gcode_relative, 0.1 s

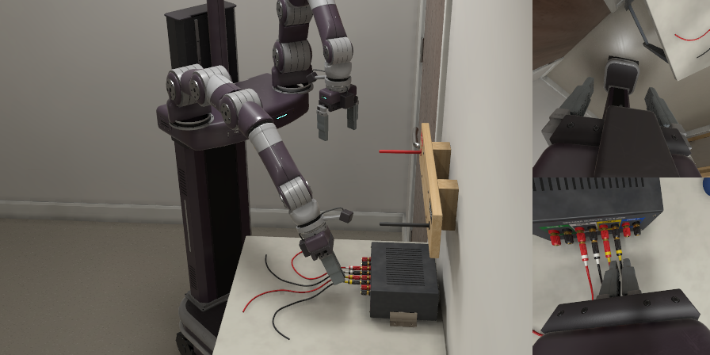R 717 -217 64, 46 17 -87, 69 -68 23, 10. L 410 61 253, 0 0 -100, 0 -100 0, 94. Camera 1771 -1184 1100, -71 52 -47, 61 79 -4

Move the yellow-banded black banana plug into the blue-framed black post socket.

T1 G91 G1 X2.6 Y0.4 Z-3.1
